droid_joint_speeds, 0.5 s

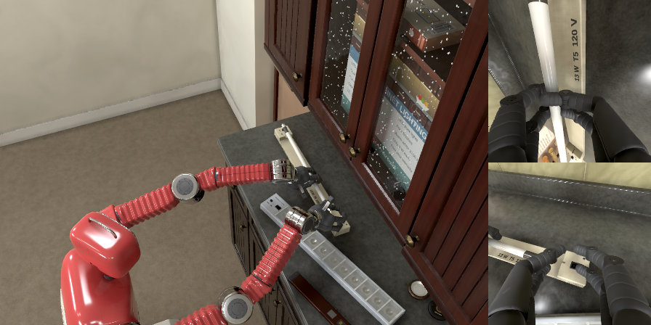R joints 109 -1 -50 36 45 -64 103, 893 -17 74, 76 24 -60, 31 -95 2, 12, tips 18 -14 146, 18 14 147, -18 17 148, -18 -41 152. L joints 125 2 -112 26 -90 68 -158, 881 183 36, 61 21 -77, -79 12 -60, 0, tips 18 -27 111, 18 -32 146, -18 -25 151, -18 -7 135. Torso joints 201. Camera 260 -874 1546, 21 62 -75, 94 -35 -2

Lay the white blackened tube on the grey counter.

[-0.04, 0.35, 0.09, 0.66, 0.04, -0.41, 0.14, 0.90, 0.000, 0.000, 0.000, 0.000, 0.000, 0.000, 0.000, 0.000, 0.000, 0.000, 0.036, -0.009, 0.09, 0.30, 0.11, 0.36, 0.20, 0.38, 0.01, 1.00, 0.000, 0.000, 0.000, 0.000, 0.000, 0.000, 0.000, 0.000, 0.000, 0.000, 0.000, 0.000, 0.001]
